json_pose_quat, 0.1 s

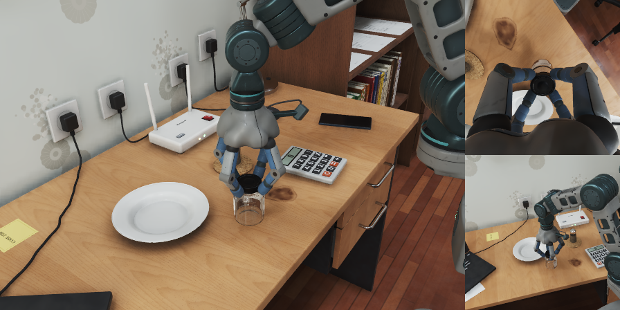R 516 258 111, 0 0 -100, 0 100 0, 45, tips 0 -32 156, 33 0 157, 0 32 157, -30 0 156. Camera 111 834 588, 52 -68 -51, -80 -59 -3
{"arm": {"position": [0.516, 0.258, 0.111], "rotation": [0.000, 0.000, 1.000, 0.000], "gripper": 0.045, "thumb": [0.000, -0.032, 0.156], "index": [0.033, 0.000, 0.157], "middle": [0.000, 0.032, 0.157], "ring": [-0.030, 0.000, 0.156]}}

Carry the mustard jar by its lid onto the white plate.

{"arm": {"position": [0.516, 0.258, 0.116], "gripper": 0.030, "thumb": [0.000, -0.017, 0.151], "index": [0.010, 0.000, 0.148], "middle": [0.000, 0.010, 0.147], "ring": [-0.011, 0.000, 0.147]}}
